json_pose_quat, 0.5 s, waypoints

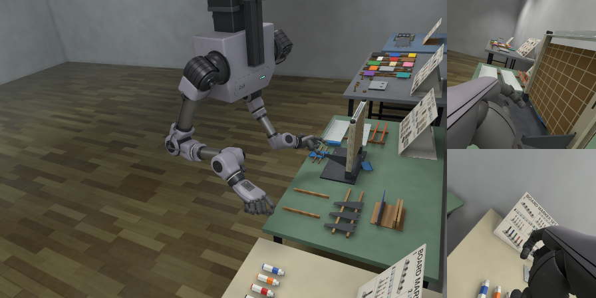R 351 -303 296, 26 -11 -96, 96 11 25, 29, tips 15 16 109, 24 77 109, 5 44 74, -11 40 66, -27 37 60. L 153 429 151, 75 33 -57, 34 -93 -10, 46, tips 16 -5 123, 24 -89 125, 5 -43 75, -11 -40 66, -27 -38 59. Base. Camera 984 -988 1095, -66 58 -49, 70 71 -10
{"right": {"position": [0.351, -0.303, 0.296], "rotation": [0.136, 0.667, 0.731, 0.047], "gripper": 0.029, "thumb": [0.015, 0.016, 0.109], "index": [0.024, 0.077, 0.109], "middle": [0.005, 0.044, 0.074], "ring": [-0.011, 0.040, 0.066], "little": [-0.027, 0.037, 0.060]}, "left": {"position": [0.153, 0.429, 0.151], "rotation": [0.124, -0.876, -0.132, -0.448], "gripper": 0.046, "thumb": [0.016, -0.005, 0.123], "index": [0.024, -0.089, 0.125], "middle": [0.005, -0.043, 0.075], "ring": [-0.011, -0.040, 0.066], "little": [-0.027, -0.038, 0.059]}, "base": [0.000, 0.000, 0.000]}

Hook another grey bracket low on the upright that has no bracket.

{"right": {"index": [0.024, 0.076, 0.110], "ring": [-0.012, 0.040, 0.066], "little": [-0.027, 0.037, 0.059]}, "left": {"position": [0.147, 0.430, 0.164], "rotation": [0.130, -0.772, -0.211, -0.586], "gripper": 0.030, "thumb": [0.016, -0.017, 0.110], "index": [0.024, -0.077, 0.112], "middle": [0.005, -0.043, 0.074]}}
